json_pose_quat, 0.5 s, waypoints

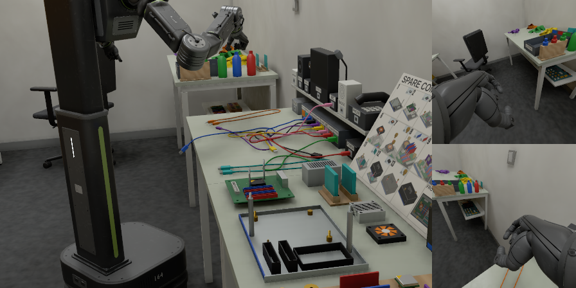R 423 -301 262, 4 50 -87, 100 -9 0, 8, tips 15 25 91, 15 55 92, 5 36 62, -8 34 56, -18 33 50. L 416 418 180, 39 -25 -89, -54 -84 0, 18, tips 13 -18 91, 14 -61 92, 5 -37 62, -8 -34 55, -18 -33 50. Base. Camera -1123 -1626 519, 70 65 -30, 67 -74 -6
{"right": {"position": [0.423, -0.301, 0.262], "rotation": [0.176, -0.713, -0.651, -0.191], "gripper": 0.008, "thumb": [0.015, 0.025, 0.091], "index": [0.015, 0.055, 0.092], "middle": [0.005, 0.036, 0.062], "ring": [-0.008, 0.034, 0.056], "little": [-0.018, 0.033, 0.050]}, "left": {"position": [0.416, 0.418, 0.180], "rotation": [0.066, 0.933, -0.273, 0.226], "gripper": 0.018, "thumb": [0.013, -0.018, 0.091], "index": [0.014, -0.061, 0.092], "middle": [0.005, -0.037, 0.062], "ring": [-0.008, -0.034, 0.055], "little": [-0.018, -0.033, 0.050]}, "base": [0.000, 0.000, 0.000]}

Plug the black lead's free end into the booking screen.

{"right": {"position": [0.423, -0.300, 0.262], "rotation": [0.175, -0.714, -0.651, -0.190], "index": [0.015, 0.054, 0.092], "little": [-0.018, 0.032, 0.050]}, "left": {"position": [0.416, 0.419, 0.180], "rotation": [0.068, 0.933, -0.273, 0.226], "index": [0.013, -0.061, 0.092], "middle": [0.005, -0.037, 0.063], "little": [-0.017, -0.033, 0.050]}, "base": [-0.022, -0.051, -0.122]}
